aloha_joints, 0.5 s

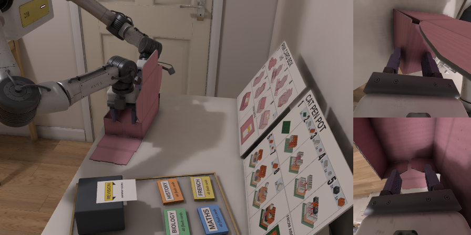R joints 44 44 -63 109 58 -92 -30, 455 -218 877, 1 0 -100, 100 -5 1, 56. L joints 43 27 -65 96 79 -60 45, 469 -4 880, -7 -68 -73, -8 -72 69, 50. Torso joints 470. Base. Camera 728 -1199 1473, -9 86 -51, 99 12 3
[0.758, 0.472, -1.133, 1.675, 1.374, -1.050, 0.791, 0.53, 0.773, 0.772, -1.107, 1.906, 1.012, -1.606, -0.530, 0.59, 0.470, 0.000, 0.000, 0.000]

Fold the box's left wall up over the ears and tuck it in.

[0.886, 0.352, -1.286, 1.656, 1.135, -1.280, 1.061, 0.49, 0.761, 0.773, -1.114, 1.905, 1.004, -1.598, -0.527, 0.60, 0.470, 0.000, 0.000, 0.000]
